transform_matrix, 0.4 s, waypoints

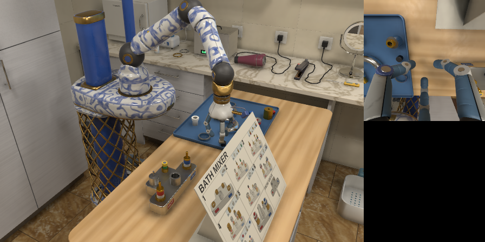R 548 -125 113, -1 1 -100, -47 -88 0, 43, tips 0 -29 146, 26 15 147, -25 15 147. Base. Camera 959 -1096 810, -44 74 -52, 86 50 -2
matrix: 0.884 -0.468 -0.006 0.548 -0.468 -0.884 0.008 -0.125 -0.009 -0.004 -1.000 0.113; gripper: 0.043; thumb: 0.000 -0.029 0.146; index: 0.026 0.015 0.147; middle: -0.025 0.015 0.147
base: 0.000 0.000 0.000

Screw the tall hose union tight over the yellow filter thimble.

matrix: 0.987 -0.159 -0.009 0.589 -0.159 -0.987 0.003 -0.030 -0.010 -0.001 -1.000 0.080; gripper: 0.044; thumb: 0.000 -0.030 0.146; middle: -0.026 0.015 0.147
